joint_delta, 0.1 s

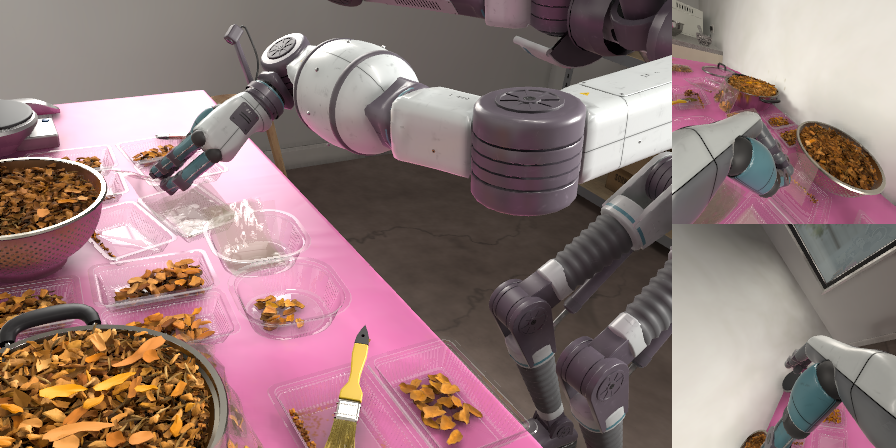R joints 115 62 -46 143 33 -115 148, 652 -298 1195, 91 20 -36, 21 -98 0, 119, tips 21 -14 152, 30 130 154, 6 130 155. L joints 121 11 -93 94 27 -98 162, 871 -145 880, 68 -34 -65, -45 -90 0, 0, tips 19 -50 152, 29 -59 154, 6 -64 154. Torso joints 279. Camera 1079 800 1330, -41 -77 -49, -90 44 5

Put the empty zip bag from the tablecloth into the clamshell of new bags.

R501500501501501500500500t500500500 L472472516442464522479501t506472488i499519491m501509496
